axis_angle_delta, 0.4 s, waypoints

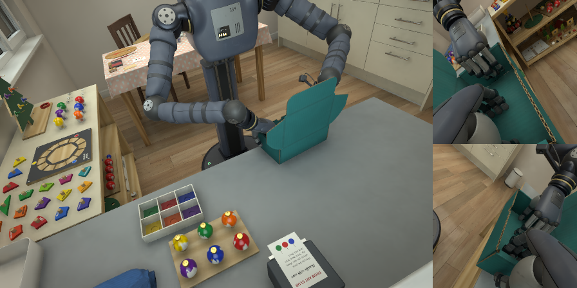R 460 -53 791, 0 1 -100, -4 100 1, 21, tips 16 31 123, 21 67 125, 4 69 125, -12 71 121, -27 65 109. L 474 93 777, 1 0 -100, -15 99 0, 50, tips 15 -14 124, 21 -79 125, 4 -79 125, -13 -80 121, -28 -82 109. Base. Camera 1078 -373 1410, -74 17 -65, 36 92 -17

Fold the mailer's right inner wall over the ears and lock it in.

right position: 0.1 -0.2 0.1; rotation: 1.00 0.06 -0.01 4.6; gripper: 0.4; thumb: 0.2 2.3 -0.8; index: -0.1 -1.5 -0.4; middle: 0.0 -0.8 -0.2; ring: 0.0 -0.3 -0.1; little: 0.0 -0.1 0.0
left position: -0.2 0.1 -1.3; rotation: -0.95 0.29 -0.13 0.9; gripper: 4.7; thumb: 0.0 -0.4 0.1; index: 0.0 -0.1 0.0; middle: 0.0 0.1 0.0; ring: 0.0 0.0 0.0
base: 0.0 0.0 0.0
